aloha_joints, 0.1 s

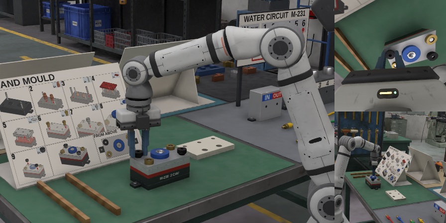R joints -32 16 94 0 70 51, 492 269 86, 0 0 -100, -33 -94 0, 25. Torso joints 262. Base. Camera -574 1113 624, 71 -63 -30, -66 -75 1
[-0.554, 0.286, 1.636, 0.004, 1.221, 0.887, 0.22, 0.262, 0.000, 0.000, 0.000]

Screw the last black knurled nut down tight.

[-0.552, 0.289, 1.632, 0.001, 1.221, 1.366, 0.18, 0.261, 0.000, 0.000, 0.000]
